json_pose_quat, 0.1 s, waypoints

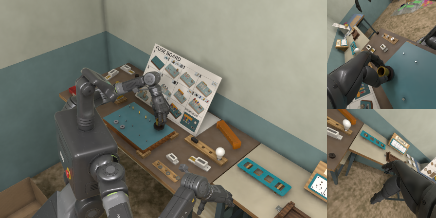R 362 -408 172, 0 0 -100, 100 1 0, 96, tips 15 -12 123, 21 106 124, 4 106 125, -13 107 122, -28 104 102. L 443 195 104, 0 1 -100, -1 100 1, 25, tips 15 -26 124, 23 -66 125, 6 -67 125, -10 -42 56, -22 -42 51. Base. Camera -190 -1042 1272, 37 69 -62, 89 -46 1
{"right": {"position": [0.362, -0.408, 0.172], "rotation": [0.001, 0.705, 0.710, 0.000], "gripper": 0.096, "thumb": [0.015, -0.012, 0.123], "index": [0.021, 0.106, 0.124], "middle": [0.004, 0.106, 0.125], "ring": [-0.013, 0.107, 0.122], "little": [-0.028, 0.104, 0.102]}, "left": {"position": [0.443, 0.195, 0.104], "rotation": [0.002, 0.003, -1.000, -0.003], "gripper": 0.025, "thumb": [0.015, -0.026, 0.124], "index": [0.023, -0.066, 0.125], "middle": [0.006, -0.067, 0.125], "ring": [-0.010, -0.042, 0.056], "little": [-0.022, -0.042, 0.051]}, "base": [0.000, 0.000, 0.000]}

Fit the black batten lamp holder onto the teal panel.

{"right": {"position": [0.361, -0.408, 0.173], "rotation": [0.004, 0.706, 0.708, 0.002]}, "left": {"position": [0.443, 0.196, 0.098], "rotation": [0.000, 0.001, -1.000, 0.004], "gripper": 0.011, "thumb": [0.018, -0.055, 0.114], "index": [0.021, -0.051, 0.120], "middle": [0.006, -0.052, 0.119], "ring": [-0.010, -0.041, 0.057]}, "base": [0.000, 0.000, -0.001]}
